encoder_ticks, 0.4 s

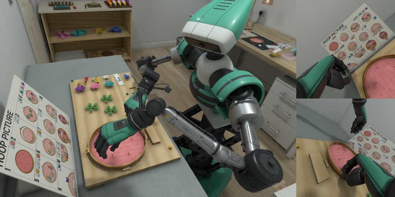R joints 74 24 -65 121 -141 73 -140, 463 104 873, 14 17 -98, 69 69 22, 0, tips 14 41 123, 22 54 125, 5 54 125, -10 43 56, -22 42 51. L joints 80 72 -48 116 58 -73 43, 587 298 969, 22 1 -98, -97 -3 -22, 12, tips 15 -33 125, 21 -60 125, 4 -60 126, -12 -61 122, -28 -63 109. Torso joints 148. Base. Camera 583 724 1504, -21 -76 -61, -97 22 6
2889,2324,1307,3422,447,2880,455,0,14,41,123,22,54,125,5,54,125,-10,43,56,-22,42,51,2957,2866,1503,3373,2705,1222,2537,12,15,-33,125,21,-60,125,4,-60,126,-12,-61,122,-28,-63,109,148,0,0,2048

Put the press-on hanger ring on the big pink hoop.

2868,2329,1306,3428,426,2868,453,0,19,76,103,19,32,114,5,35,113,-11,42,56,-22,42,51,2966,2700,1441,3204,2675,1213,2463,12,15,-33,125,21,-60,126,4,-60,126,-12,-61,122,-27,-63,109,148,0,0,2048
